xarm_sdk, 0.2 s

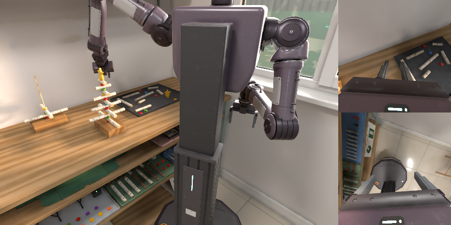R 307 -105 23, 0 0 -100, 0 -100 0, 110. L 207 709 211, 52 42 -75, 63 -78 0, 31. Base. Camera -751 -184 611, 80 39 -47, 43 -90 -1
right.set_servo_cartesian([307.5, -105.2, 22.6, 179.9, 0.1, 0.0])
right.set_gripper_position(850)
left.set_servo_cartesian([206.7, 708.8, 211.0, 180.0, -41.7, 38.8])
left.set_gripper_position(242)
base.move(0.0, 0.0, 0.0)

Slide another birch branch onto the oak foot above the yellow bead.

right.set_servo_cartesian([307.2, -105.3, 22.7, 179.9, 0.1, 0.0])
left.set_servo_cartesian([246.2, 688.2, 197.9, 179.9, -41.6, 29.3])
base.move(0.1, -0.1, 0.0)
